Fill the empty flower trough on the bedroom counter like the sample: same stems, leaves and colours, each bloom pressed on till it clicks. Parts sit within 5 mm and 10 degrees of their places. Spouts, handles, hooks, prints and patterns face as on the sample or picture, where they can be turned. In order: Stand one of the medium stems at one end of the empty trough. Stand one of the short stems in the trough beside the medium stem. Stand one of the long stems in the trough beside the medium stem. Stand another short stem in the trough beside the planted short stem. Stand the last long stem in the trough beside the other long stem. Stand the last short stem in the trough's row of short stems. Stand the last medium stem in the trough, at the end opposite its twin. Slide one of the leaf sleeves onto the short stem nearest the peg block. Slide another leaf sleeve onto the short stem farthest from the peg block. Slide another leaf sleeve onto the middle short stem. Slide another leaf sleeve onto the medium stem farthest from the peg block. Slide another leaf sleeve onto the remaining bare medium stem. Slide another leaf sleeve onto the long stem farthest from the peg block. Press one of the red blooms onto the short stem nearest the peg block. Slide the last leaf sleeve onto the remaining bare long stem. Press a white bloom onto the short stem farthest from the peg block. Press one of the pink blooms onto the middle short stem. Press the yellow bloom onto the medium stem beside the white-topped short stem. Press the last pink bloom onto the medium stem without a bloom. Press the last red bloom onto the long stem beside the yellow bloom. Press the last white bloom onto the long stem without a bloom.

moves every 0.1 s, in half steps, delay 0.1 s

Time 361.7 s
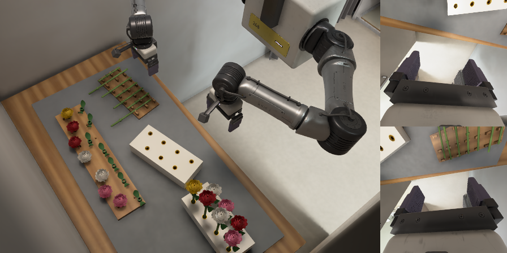C558 R467765482500600500440500580094e462729563 L533747411500600500440500580094e607712378

hold
R500498500 L500498500
R500490500e500490500 L500490500e500490500
R500480500e500480500 L500480500e500480500
R500468500e500468500 L500470500e500468500
R500462500e500462500 L500462500e500462500
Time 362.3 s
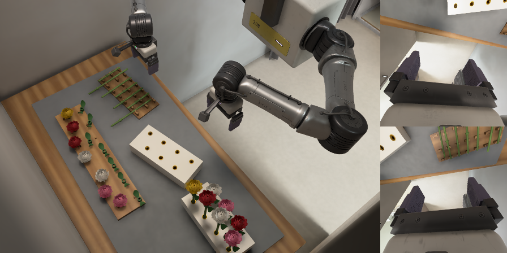C558 R467763482500600500440500580094e462727563 L533745411500600500440500580094e607710378

R500452500e500454500 L500452500e500456500
R498444500e500450500 L500444500e498452500
R500446500e500450500 L500446500e498450500
R500450500e500452500 L500450500e500450500
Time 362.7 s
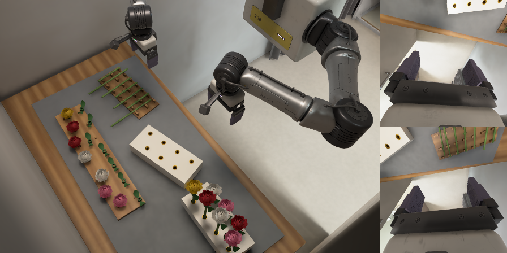C558 R467754482500600500440500580094e462718563 L533735411500600500440500580094e607702378

R500456500e500454500 L500454500e500452500
R500452500e500452500 L500452500e500452500
R500452500e500452500 L500452500e500452500
R500452500e500452500 L500452500e500452500
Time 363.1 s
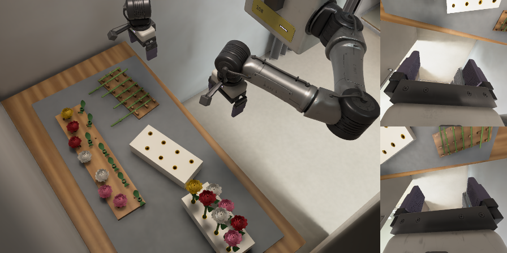C558 R467744482500600500440500580094e462708563 L533725411500600500440500580094e607691378

R500452500e500452500 L500452500e500452500
R500452500e500452500 L500452500e500452500
R500452500e500452500 L500454500e500452500
R500454500e500454500 L500454500e500452500
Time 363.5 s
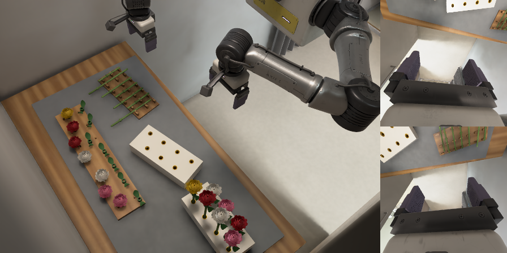C558 R467733482500600500440500580094e462698563 L533715411500600500440500580094e607682378

R500454500e500454500 L500454500e500454500
R500454500e500454500 L500454500e500454500
R500456500e500454500 L500456500e500454500
R500456500e500454500 L500454500e500454500
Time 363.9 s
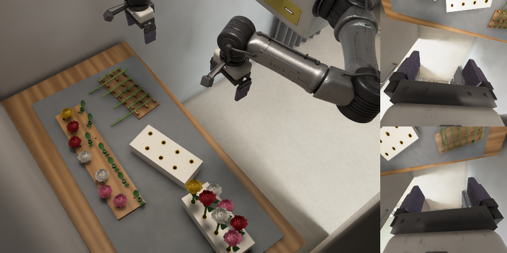C558 R467724482500600500440500580094e462688563 L533706411500600500440500580094e607672378

R500454500e500454500 L500454500e500454500
R500452500e500454500 L500454500e500454500
R500454500e500454500 L500454500e500454500
R500456500e500454500 L500454500e500454500
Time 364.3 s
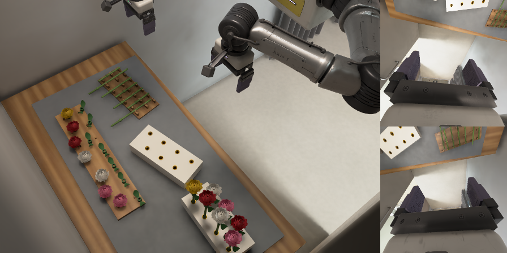C558 R467714482500600500440500580094e462679563 L533696411500600500440500580094e607662378

R500458500e500456500 L500458500e500456500
R500464500e500460500 L500466500e500460500
R500476500e500470500 L500476500e500470498
R500488500e500482500 L500486500e498482500
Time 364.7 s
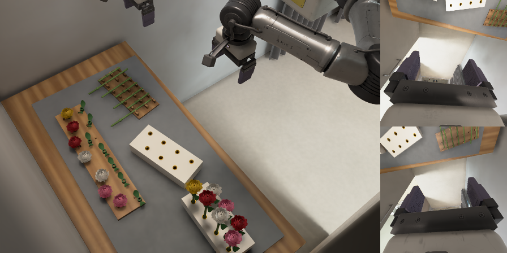C558 R467706482500600500440500580094e462670563 L533688411500600500440500580094e607653378

hold
hold
R500496500
hold
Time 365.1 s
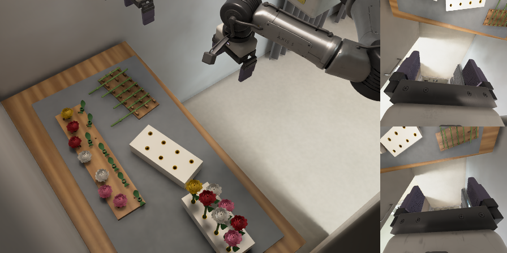C558 R467705482500600500440500580094e462668563 L533686411500600500440500580094e607651378

hold
L514524501498502502500
L530552501498506504500
L547578504499508506500
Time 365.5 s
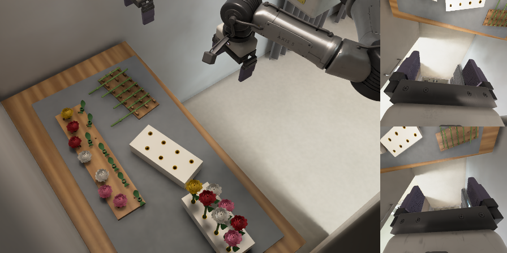C558 R466704482500600500440500580094e462668563 L534687411499600500440500580094e608652378

L552590503497510508500
L554596503497510508500
L556598503497512506500
L556596503497512506500e560538497
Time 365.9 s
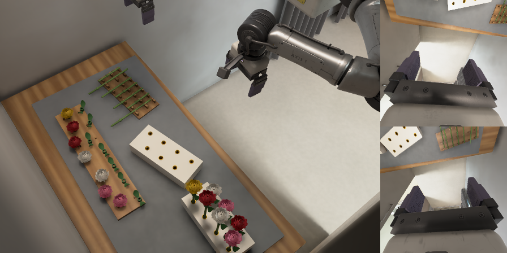C558 R467704482500600500440500580094e462668563 L544705412494600498446499584094e619662375

L557596505497510508500
L557596505497510508500
L557598505497510508500
L556596503497512508500
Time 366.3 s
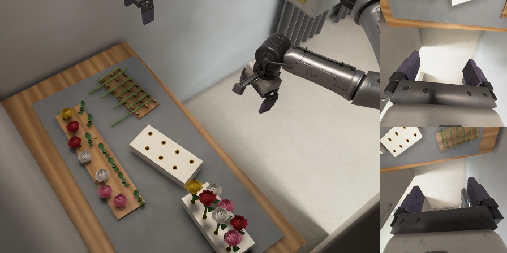C558 R467704482500600500440500580094e462667563 L555725413489599496453498588094e631670375

L558596503497512508500
L558598503497510508500
L556598503497510508500
L556596503495510508500e545524514
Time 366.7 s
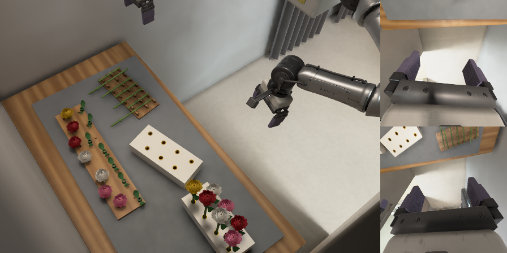C558 R467704482500600500440500580094e462667563 L567745413482598495460498592094e644679377

L556596503495510508500
L557596505497510508500
L557596505497510506500
L557596505497512506500
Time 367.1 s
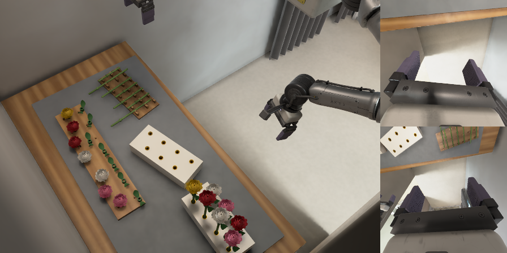C558 R467704482500600500440500580094e462667563 L579765414476597493467498594094e653684380

L556596503497512508500
L556596503497510508500
L554594503497510508500
L547578504497508506500e503528510
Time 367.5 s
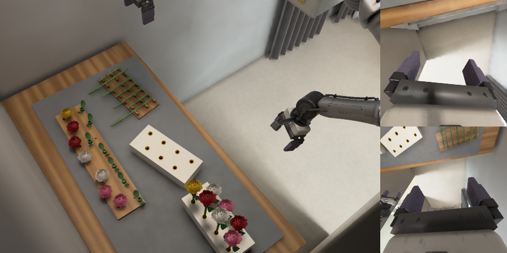C558 R467704482500600500440500580094e462667563 L590785415470595493475499597094e658691383

L536558503496506504500
L518532500498504502500
hold
hold
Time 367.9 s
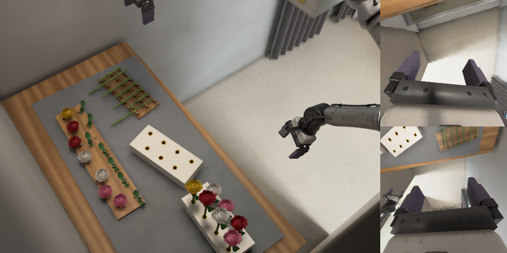C558 R467704482500600500440500580094e462667563 L598798416467594493479500598094e658696385

hold
hold
hold
B501500503
B505500511
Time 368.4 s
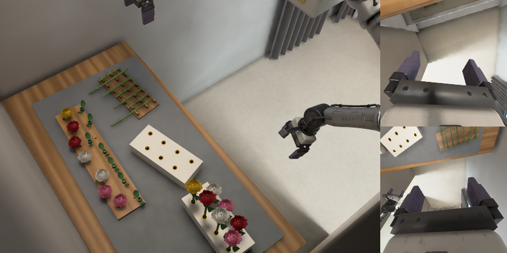C558 R467704482500600500440500580094e462667563 L598798416467594493480500598094e658696385

B512500524
B519500537
B525499549
B530498559
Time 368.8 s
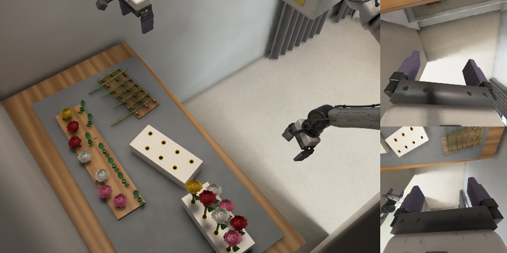C558 R466704468500600500434500575094e456667552 L602798412468594491472500596094e663696386

B534496568
B538495574
B540492579
B541490581
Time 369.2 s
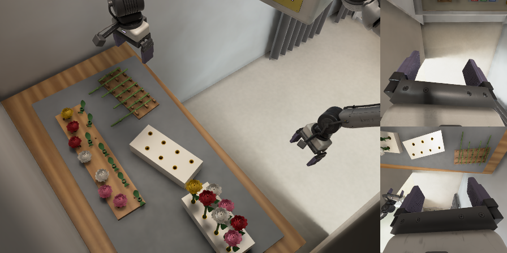C558 R466704436500600500421500561094e442667518 L611798407470594485454500589094e675696393

B540487581
B538485579
B535484575
B532484569
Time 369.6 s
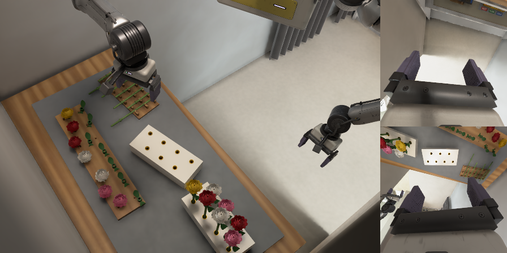C558 R472704401500600500409500541094e430667475 L619798406474594478435500576094e686696406

B527485560
B521487550
B515489539
B510492526
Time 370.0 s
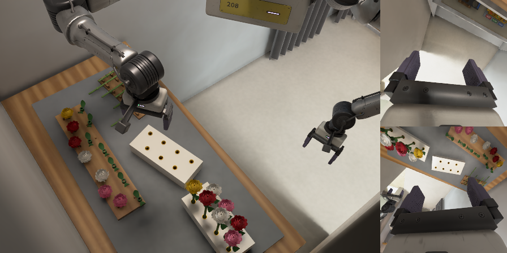C558 R480704379500600500403500526094e426667442 L624798408478594474423500564094e691696420

B505496513
hold
hold
hold
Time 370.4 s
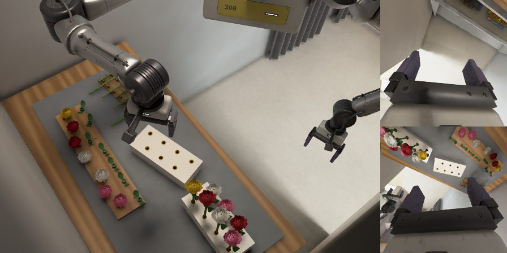C558 R482704375500600500403500522094e426667433 L625798409479594473421500561094e691696425

hold
hold
R492520519504504500460
R481542540506506497460
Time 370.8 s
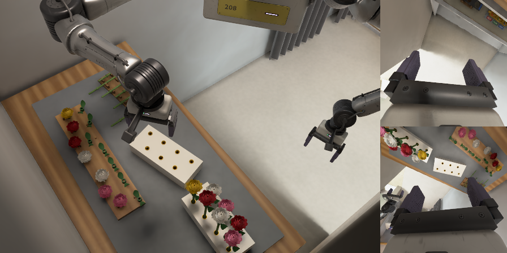C558 R482704375500600500403500523094e426667434 L625798409479594473421500562094e691696425

R471564561510510497460
R466574569512510497500
R462580574514512497500
R462578574514512495500
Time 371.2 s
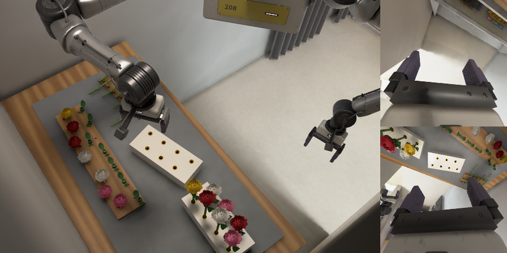C558 R476718387502600507404500529094e420673442 L625798409479594473421500562094e691696425

R464578575512512495500
R464578575512512495500
R464580575512512495460e474522567
R462580574514512495460e477514562
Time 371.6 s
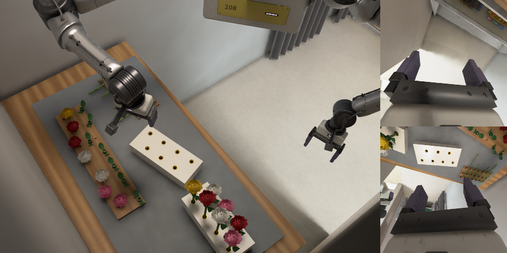C558 R469734403507599515407501537074e413680456 L625798409479594473421500562094e691696425

R464578573514512495460e479516564
R464578573512512495463e483520564
R464578573512512495500e485516561
R464578573512512495500e489514557
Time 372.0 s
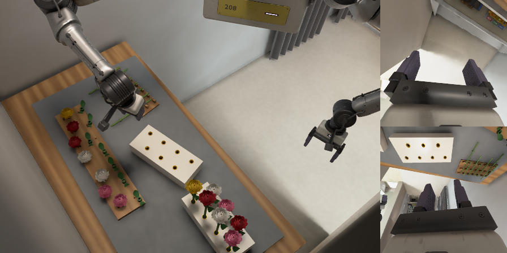C558 R462750418512597523411500545038e409684469 L625798409479594473421500562094e691695425

R464578573512512495500e489506555
R464578573511512493500
R464578573511512493500
R464578573509512493500
